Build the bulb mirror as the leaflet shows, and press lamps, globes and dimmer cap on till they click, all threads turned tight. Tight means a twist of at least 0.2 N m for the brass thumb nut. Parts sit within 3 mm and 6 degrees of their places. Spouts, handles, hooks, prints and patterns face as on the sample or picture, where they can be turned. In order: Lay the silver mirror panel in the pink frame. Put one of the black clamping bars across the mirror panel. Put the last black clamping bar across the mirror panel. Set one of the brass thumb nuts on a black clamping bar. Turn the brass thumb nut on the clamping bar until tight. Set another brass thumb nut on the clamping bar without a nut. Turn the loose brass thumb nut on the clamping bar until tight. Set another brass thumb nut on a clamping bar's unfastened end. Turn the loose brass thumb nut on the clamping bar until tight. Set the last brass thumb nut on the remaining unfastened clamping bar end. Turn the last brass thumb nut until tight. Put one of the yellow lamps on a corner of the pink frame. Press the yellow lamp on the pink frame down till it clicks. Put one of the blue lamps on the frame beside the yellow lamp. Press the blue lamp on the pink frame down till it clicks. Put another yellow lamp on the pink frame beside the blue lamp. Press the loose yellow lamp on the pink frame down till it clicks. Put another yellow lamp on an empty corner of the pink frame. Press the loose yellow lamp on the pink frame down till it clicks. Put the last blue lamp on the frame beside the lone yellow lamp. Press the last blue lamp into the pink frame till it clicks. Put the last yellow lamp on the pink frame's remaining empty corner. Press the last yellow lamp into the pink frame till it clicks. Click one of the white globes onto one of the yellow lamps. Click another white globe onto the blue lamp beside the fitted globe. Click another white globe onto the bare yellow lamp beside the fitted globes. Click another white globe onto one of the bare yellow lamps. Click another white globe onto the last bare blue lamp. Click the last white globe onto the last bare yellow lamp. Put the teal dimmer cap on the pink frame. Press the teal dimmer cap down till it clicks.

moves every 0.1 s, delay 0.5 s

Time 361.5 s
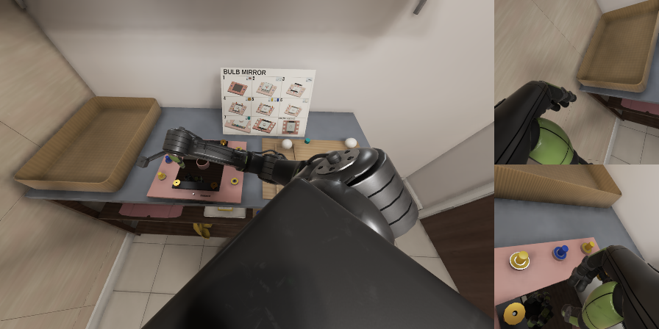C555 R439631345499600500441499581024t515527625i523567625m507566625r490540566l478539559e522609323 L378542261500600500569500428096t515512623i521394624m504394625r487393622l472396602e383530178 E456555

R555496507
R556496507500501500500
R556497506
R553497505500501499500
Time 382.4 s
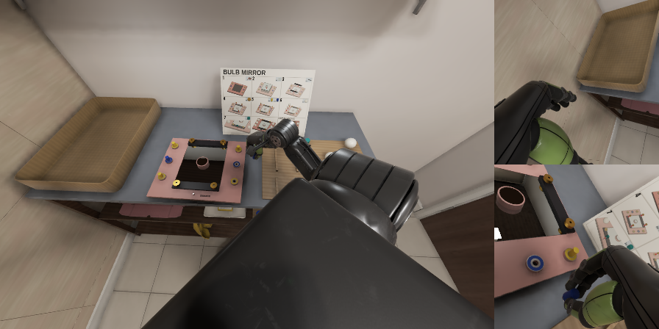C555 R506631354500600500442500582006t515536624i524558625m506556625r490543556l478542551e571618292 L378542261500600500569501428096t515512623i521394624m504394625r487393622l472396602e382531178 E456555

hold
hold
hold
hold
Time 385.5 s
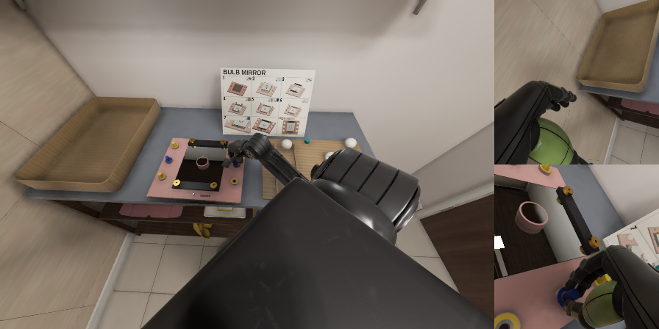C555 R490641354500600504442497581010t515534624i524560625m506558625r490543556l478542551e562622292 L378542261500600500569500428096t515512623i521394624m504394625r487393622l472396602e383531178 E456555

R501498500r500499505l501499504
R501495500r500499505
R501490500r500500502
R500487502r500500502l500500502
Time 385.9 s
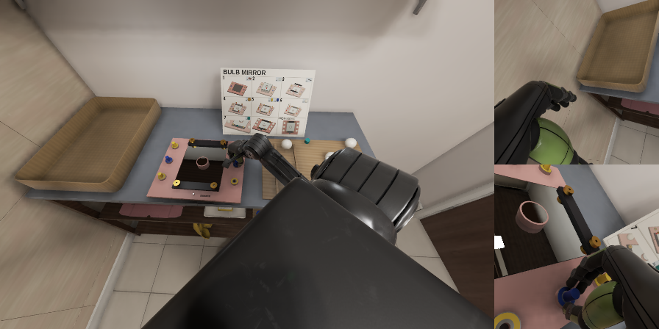C555 R490641353500600503442497581019t515530624i524563625m506564625r490542558l478541553e562622291 L378542261500600500569500428096t515512623i521394624m504394625r487393622l472396602e383531178 E456555

R498487505499500500500r500500501l500500501
R495492509498500500500
R493497512497500500500
R495504509
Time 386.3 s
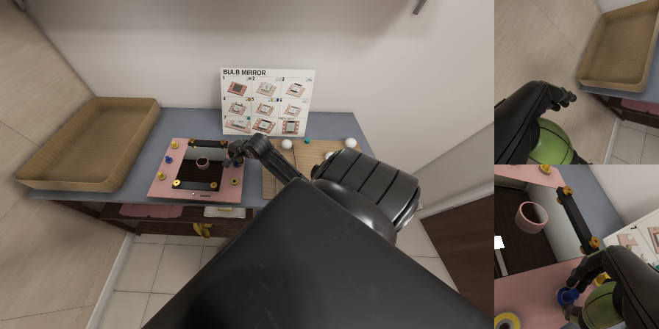C555 R490640353500600504442497581020t514530624i524564625m506565625r490540564l479539558e562622292 L378542261500600500569500428096t515512623i521394624m504394625r487393622l472396602e383531178 E456555

R499509504
R502511500500500500500
R504516498t500499500
R503519499
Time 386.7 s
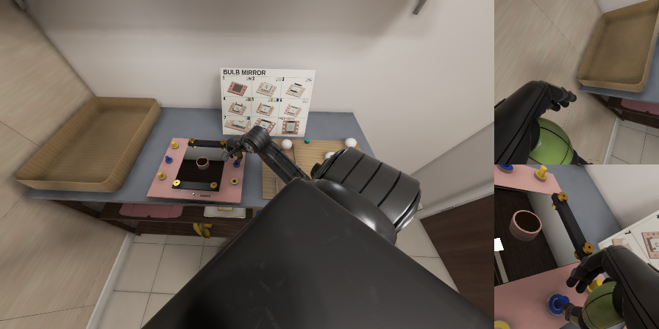C555 R489636356500600502442498581020t514529624i524564625m506565625r490540566l479539559e559621297 L378542261500600500569500428096t515512623i521394624m504394625r487393622l472396602e382531178 E456555

R503521499t501498501
R502521500t501497502
hold
Rt501495503
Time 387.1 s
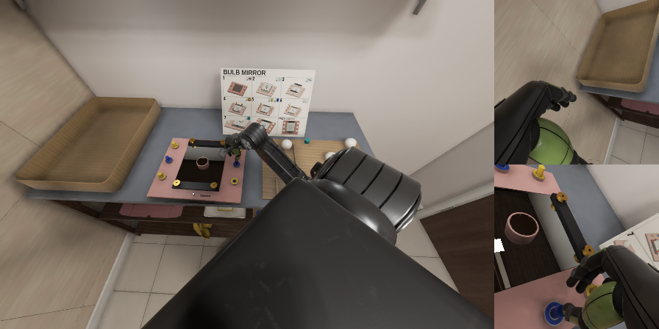C555 R487637359500600501442499581020t515529624i524564625m506565625r490540566l479539559e558621299 L378542261500600500569501428096t515512623i521394624m504394625r487393622l472396602e383531179 E456555

R502521500
R502519500t501495503
R500509501
R500498501t500494503
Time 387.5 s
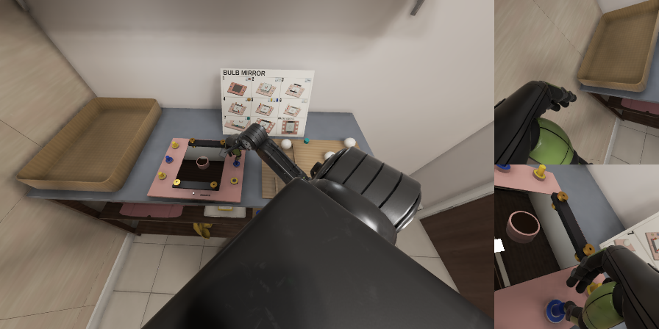C555 R487638360499600501442499581018t515531623i524564625m506565625r490540566l479539559e558621300 L378542262499600501569501428096t515512623i521394624m504394625r487393622l472396602e382531180 E456555

R504493500t500494502
R512490499e506499496
R526487496t500502499
R538486495t500502498i500502500m500502500
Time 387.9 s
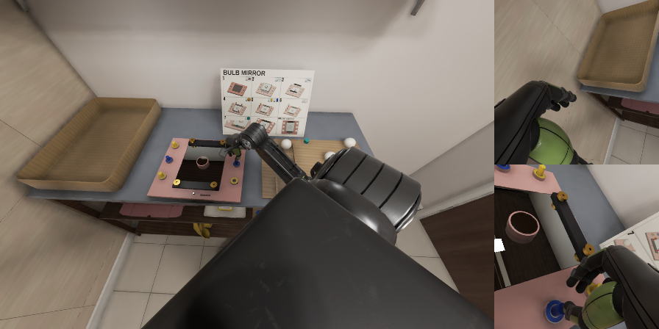C555 R488637360500600500442500581019t515531624i524564625m506565625r490540566l479539559e557621300 L378542262499600501569501428096t515512623i521394624m504394625r487393622l472396602e382531180 E456555

R546489496
R551493496
R552495496
R553495496500499500500
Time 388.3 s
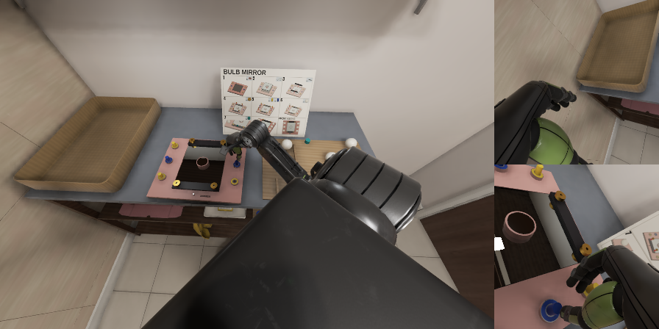C555 R490635358501600500442501581024t515525626i524564625m506565625r490540566l479539559e559621298 L378542261500600500569500428096t515512623i521394624m504394625r487393622l472396602e383530178 E456555

R553495495e527488471
R553495495e522488470
R553495495e520487471
R553495495e517486473
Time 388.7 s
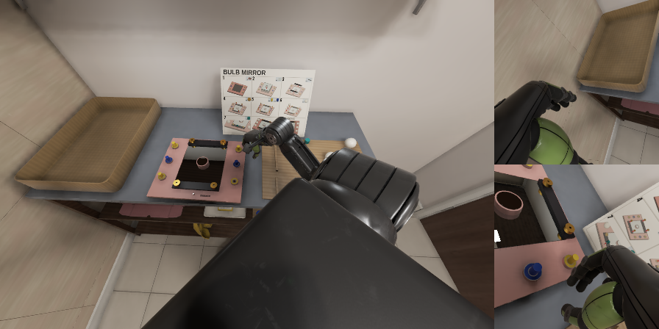C555 R508631357500600500442500581024t515528624i524566625m506566625r490540566l479539559e573617292 L378542261500600500569501428096t515512623i521394624m504394625r487393622l472396602e382531178 E456555

R553496495e515487475
R553497495e513487477
R552499495e510488480
R552501495500499499500e508489483
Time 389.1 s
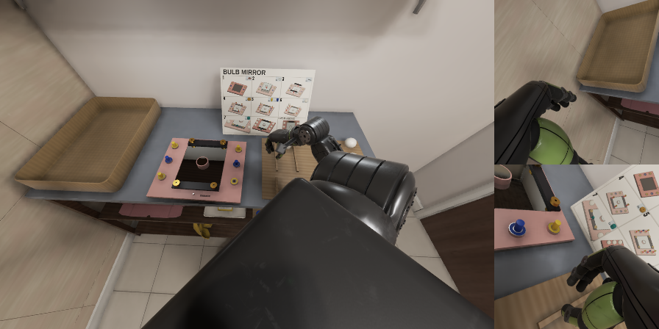C555 R531628355500600500440500580024t515527624i524566625m506566625r490540566l479539559e585611279 L378542261500600500569500428096t515512623i521394624m504394625r487393622l472396602e382530178 E456555

R552503495
R552504495
R552505495
R553505494
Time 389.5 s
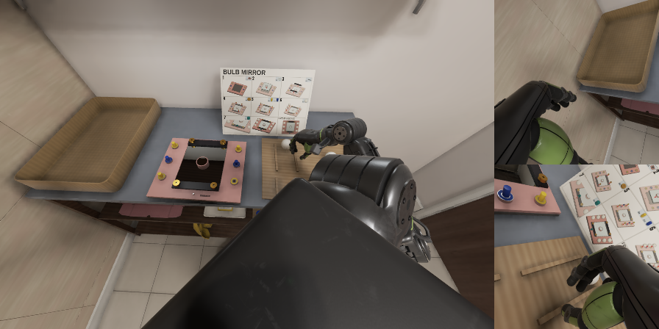C555 R554627352500600500440500580024t515527624i524566625m506566625r490540566l479539559e592605268 L378542261500600500569500428096t515512623i521394624m504394625r487393622l472396602e382531178 E456555

R552504494500499500500
R551504495
R551505495
R550505495
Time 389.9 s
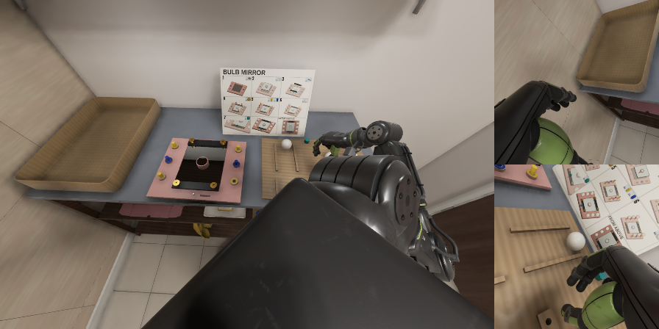C555 R577628350500600500439500580024t515527624i524566625m506566625r490540566l479539559e595601261 L378542261500600500569501428096t515512623i521394624m504394625r487393622l472396602e382531178 E456555

R546506495
R541508496
R532510497
R525510497499499499500
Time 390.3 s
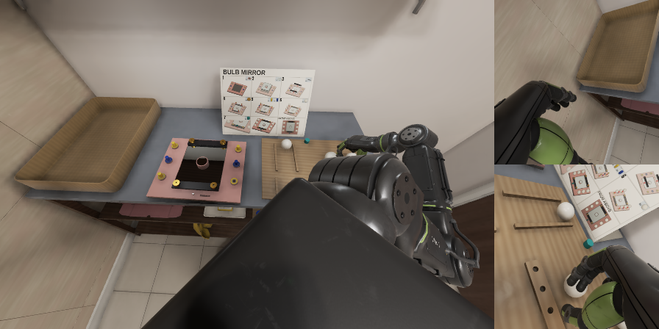C555 R600630348499600500439499579024t515527624i524566625m506566625r490540566l479539559e598596261 L378542261500600500569501428096t515512623i521394624m504394625r487393622l472396602e382531178 E456555

R515506498
R507502499500500499500
R502501500
R500500500
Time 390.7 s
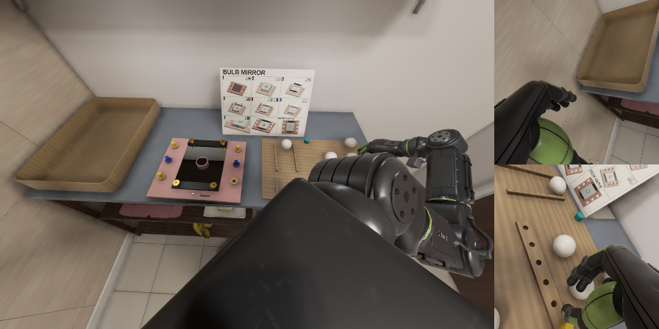C555 R621633346499600501439499579024t515527624i524566625m506566625r490540566l479539559e602592265 L378542261499600500569501428096t515512623i521394624m504394625r487393622l472396602e382531178 E456555

hold
hold
hold
hold
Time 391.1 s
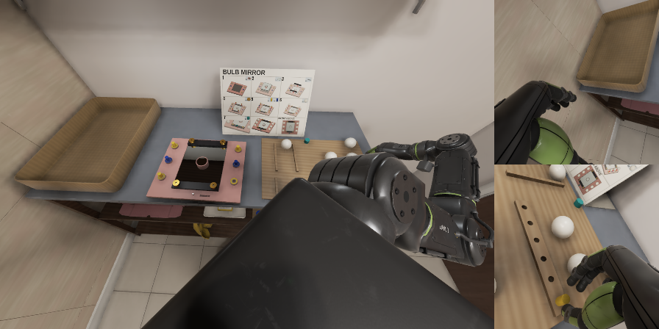C555 R628636345500600500438500578024t515527624i524566625m506566625r490540566l479539559e603591268 L378542261499600500569501428096t515512623i521394624m504394625r487393622l472396602e382531178 E456555

R498499500
hold
R498499500
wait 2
R499503500
R500507500t500505500i499495500m500495500
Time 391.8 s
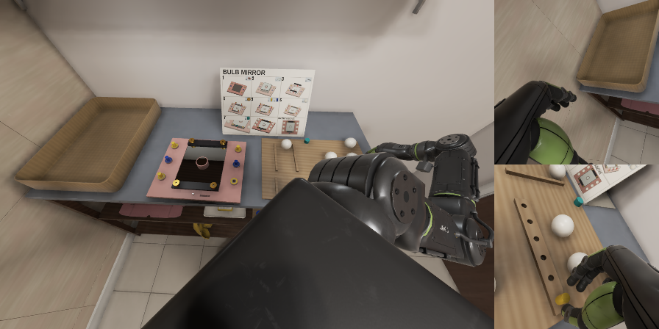C555 R629636346500600500438500578024t515527624i524566625m506566625r490540566l479539559e603591268 L378542261499600500569501428096t515512623i521394624m504394625r487393622l472396602e382530178 E456555

R500512500
R499513501i500495500m500495500
R499510501t500504500i500495500m500495500
R500505500t500504500i500495500m500495500
R500502500t500504500i500495500m500495500
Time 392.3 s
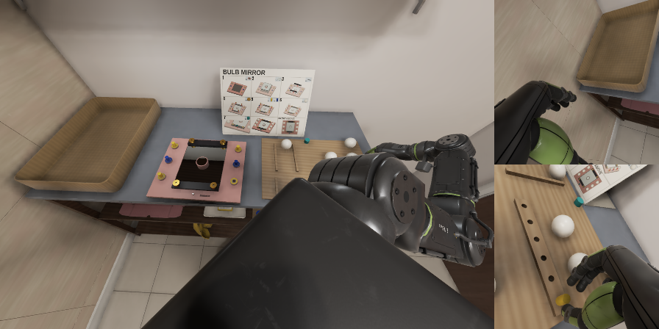C555 R628637346500600500438500578024t515527624i524566625m506566625r490540566l479539559e603591268 L378542261499600500569501428096t515512623i521394624m504394625r487393622l472396602e382530178 E456555

R499500500t500499500i500494500m500499500
Rt500506498i499497499m500497498r500500499
Rt501513496i499496498m500495497r500500497l500500498
R500498499t501514496l501500497
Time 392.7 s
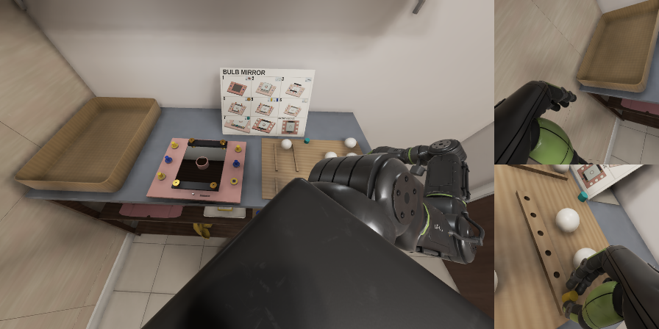C555 R628642346500600500438500578013t515532624i524560625m506561626r490540566l479539559e602593270 L378542261499600500569501428096t515512623i521394624m504394625r487393622l472396602e382531178 E456555

R500494500t501512496i499496498r500500497
R499490500i499494498m499494498r500500497l501501497
R496489500500499500500t501512496r500500497
R491489499500498500500m500493497r500500497l500500498
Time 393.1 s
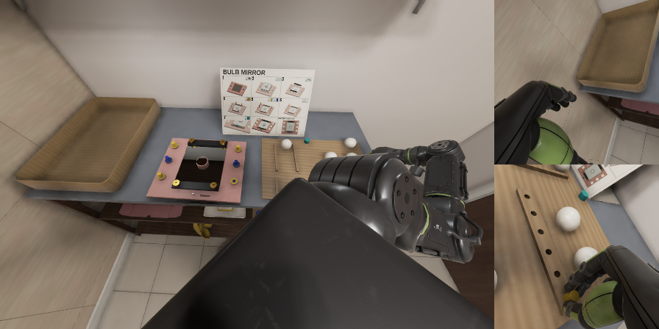C555 R629643346500600500438500578009t515533625i524556626m506557626r490540566l479539559e602593270 L378542261499600500569501428096t515512623i521394624m504394625r487393622l472396602e382530178 E456555

R482485499500496500500i498493497r500500497l500500498
R472480498500494500500t501512496l500500498
R463480497500493500500t501513496i498493497r500501497l500501498
R456483497500492501500l500501498
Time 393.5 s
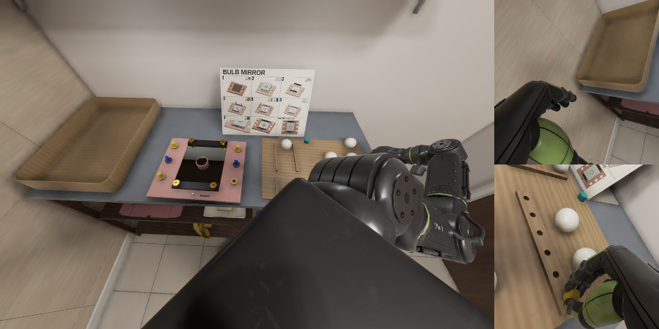C555 R629641346500600500438500579007t515536624i524557625m506558625r490540562l479539556e602592269 L378542261499600500569501428096t515512623i521394624m504394625r487393622l472396602e382531178 E456555

R451487497500491501500t502515495i498492497m499493496
R449491497500491501500t502516494i498491497m499492496r499501499l500501499
R448494496500491501500
R447494496500490500500r500502499
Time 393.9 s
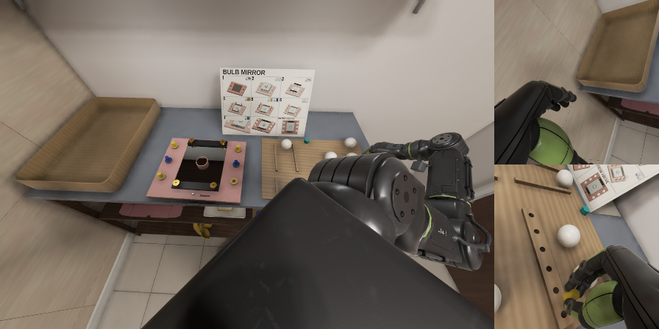C555 R621635345500600500434500575006t515536624i524557625m507557625r490540559l479540553e602592266 L378542261499600500569501428096t515512623i521394624m504394625r487393622l472396602e382530178 E456555

R448494496500490500500
R448494497500491501500
R447494497500491501500
R447495497500490501500
